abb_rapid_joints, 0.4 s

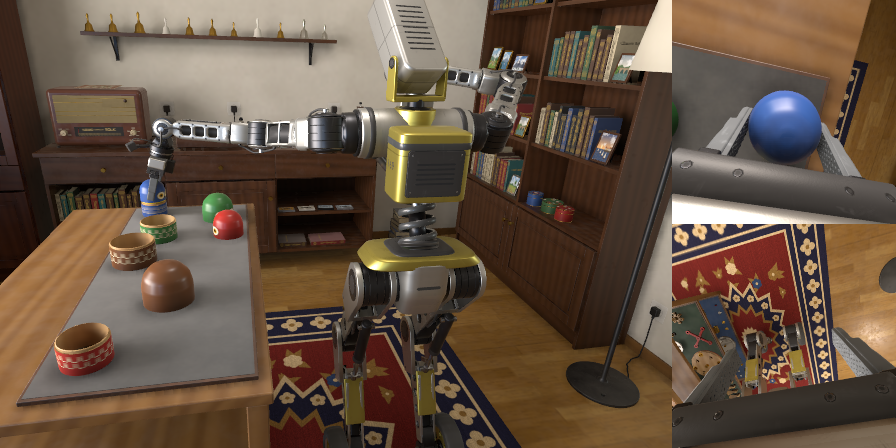R joints 114 38 -91 109 -68 97 -109, 383 -127 252, 0 0 -100, 0 -100 0, 110. L joints 78 26 84 56 -78 -78 9, 369 709 81, 0 27 -96, 100 0 0, 73. Torso joints 367. Camera -1054 415 519, 91 -19 -36, -19 -98 3
T_ROB_R: MoveAbsJ [113.8,38.5,-91.1,108.9,-67.9,96.8,-108.5], vmax, fine, tool0;
T_ROB_R: g_MoveTo 110.0;
T_ROB_L: MoveAbsJ [78.4,26.0,83.8,55.9,-77.6,-77.7,9.4], vmax, fine, tool0;
T_ROB_L: g_MoveTo 73.3;
Set_torso [366.7];

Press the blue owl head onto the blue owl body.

T_ROB_R: MoveAbsJ [113.8,38.0,-91.2,108.5,-67.9,96.8,-108.4], vmax, fine, tool0;
T_ROB_L: MoveAbsJ [76.1,26.6,85.3,54.0,-76.3,-75.9,10.5], vmax, fine, tool0;
T_ROB_L: g_MoveTo 61.8;
